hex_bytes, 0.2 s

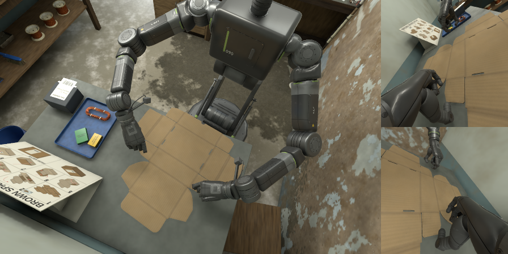R -179 837 289, 6 99 -10, 41 -12 -90, 27, tips 16 18 106, 16 77 107, 6 44 74, -10 40 66, -22 39 60. L 96 872 105, -12 99 0, 99 12 -5, 28, tips 16 -17 107, 16 -77 108, 6 -44 74, -10 -40 66, -22 -39 60. Base. Camera 900, 4 91 41, 100 -4 0

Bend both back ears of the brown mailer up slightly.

7897959378038097A2B4B8008008008008008008008008008008008008008008007F27FC830800800800B51800800800800800800800800800800800800800800800800800800
